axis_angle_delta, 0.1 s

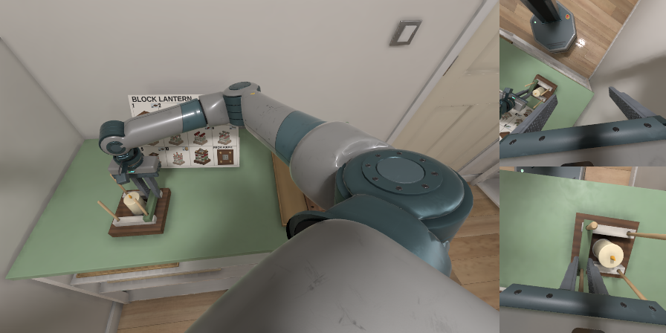R 625 -99 864, 0 0 -100, 67 74 0, 21. L 562 291 1241, 0 0 -100, 0 100 0, 128. Base. Head -46 50. Camera 110 -54 1485, 44 -46 -77, -72 -70 0

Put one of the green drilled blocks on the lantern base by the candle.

right position: 0.0 0.0 -0.1; rotation: -0.15 0.15 0.98 0.5; gripper: 3.6
left position: 0.0 0.0 0.0; rotation: 0.51 -0.84 -0.18 0.1
base: 0.0 0.0 0.0
head: 0.1 0.0
